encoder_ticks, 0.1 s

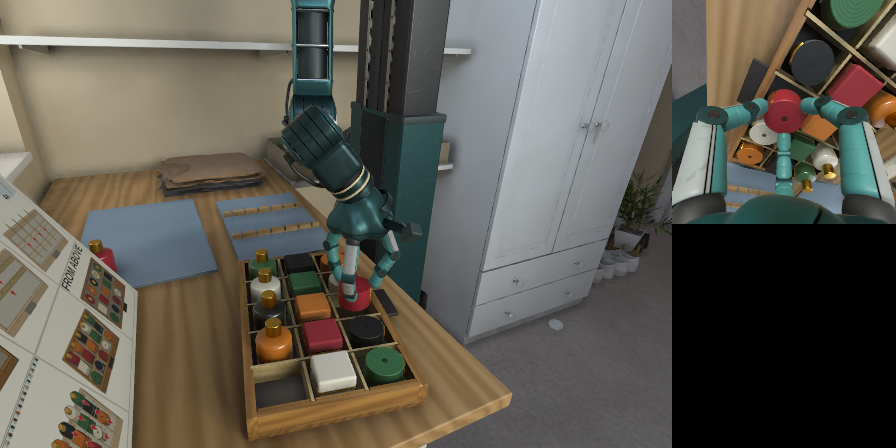R joints -69 4 98 41 -107 89, 129 313 838, 0 0 -100, 99 -17 0, 46, tips 0 -30 152, 27 15 152, -29 17 152. Torso joints 749. Base. Camera 382 768 1179, -39 -82 -42, -91 42 3
1269,2096,3169,2516,828,3064,46,0,-30,152,27,15,152,-29,17,152,749,0,0,2048

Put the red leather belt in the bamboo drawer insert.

1271,2095,3125,2507,859,3030,31,0,-20,148,16,10,149,-14,13,147,749,0,0,2048
